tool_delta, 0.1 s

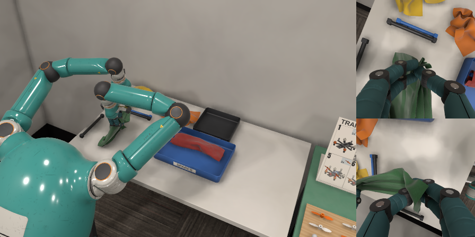R -209 970 1139, 16 93 33, -19 36 -91, 0, tips 0 -2 145, 12 1 146, -12 4 148. L -199 973 1311, 14 94 30, 99 -11 -11, 0, tips 0 6 145, 12 -4 146, -12 -3 146. Base. Camera 1163, 3 64 77, 100 -5 0

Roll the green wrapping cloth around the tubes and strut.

R503490480505501493501t500526483i500480489m500478487 L509486478498506488501t500474484i500520489m500519489 B500500500
